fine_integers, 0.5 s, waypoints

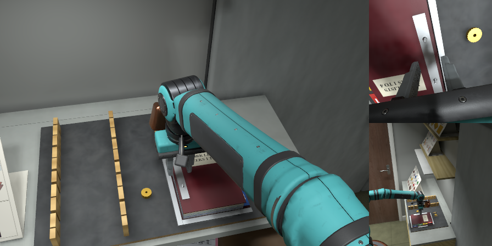R 594 -317 870, 0 0 -100, 66 75 0, 36. Base. Camera 294 137 1572, 38 -59 -71, -81 -58 5
59355,-31684,86961,-11027,-29376,40,3570,0,0,0

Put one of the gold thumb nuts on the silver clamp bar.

59279,-31630,88730,-11033,-29400,61,3570,-7,27,0
